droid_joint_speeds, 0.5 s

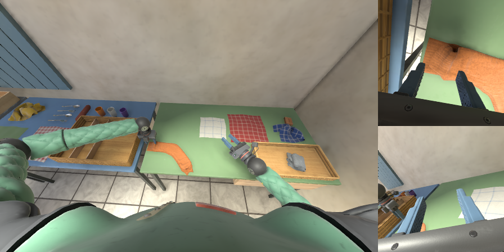R joints -25 43 -14 128 -155 -1 -159, 535 -227 1033, 83 56 -2, 53 -80 -27, 54. L joints 48 55 -83 111 58 -73 57, 604 279 870, 0 0 -100, -2 -100 0, 54. Torso joints 916. Base. Head 0 52. Camera 133 1 1668, 61 0 -79, 0 -100 0

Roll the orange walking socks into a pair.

[-0.01, 0.00, 0.01, 0.00, -0.06, 0.02, -0.06, 0.51, 0.00, 0.00, 0.00, 0.00, 0.00, 0.00, 0.00, 0.51, 0.000, 0.000, 0.000, 0.000, 0.00, 0.00]
